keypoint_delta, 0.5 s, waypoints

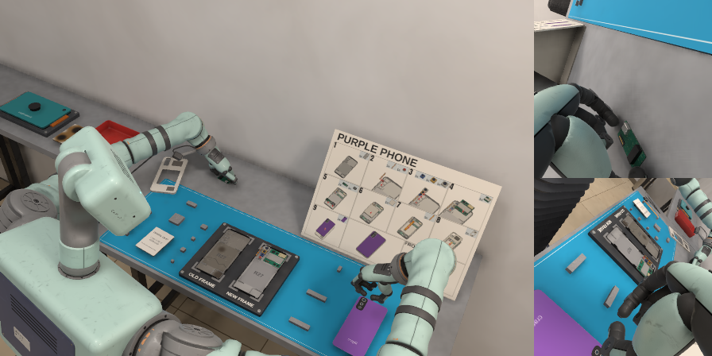R 260 933 692, 0 100 0, -85 0 53, 1, tips 15 29 91, 15 50 92, 6 36 62. L -80 1056 1202, 18 95 24, -80 0 61, 30, tips 12 -10 91, 13 -69 91, 5 -36 62. Base. Camera 1053, 3 66 75, 100 -4 0

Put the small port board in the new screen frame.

R501500501503501497496501502t499500500i500500500m500500500 L501504501505500494492500504t501493499i500506501m500500500 B500500500
